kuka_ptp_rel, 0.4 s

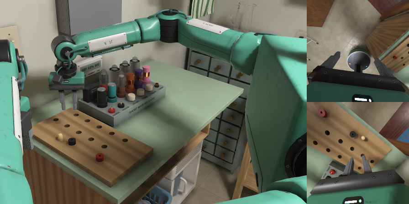R joints 92 42 -100 77 -87 82 -73, 696 -315 1029, 0 0 -100, 96 29 -1, 26. L joints 92 31 -80 91 -88 101 -120, 622 136 1165, 0 0 -100, 0 -100 0, 110. Torso joints 726. Base. Camera 310 555 1572, 9 -87 -49, -99 -14 6

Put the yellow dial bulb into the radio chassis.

R: PTP_REL {A1 -2.43, A2 -6.29, A3 -1.51, A4 -3.34, A5 -0.42, A6 -3.26, A7 3.08}
L: PTP_REL {A1 0.05, A2 -0.03, A3 0.02, A4 0.00, A5 0.03, A6 0.05, A7 0.04}
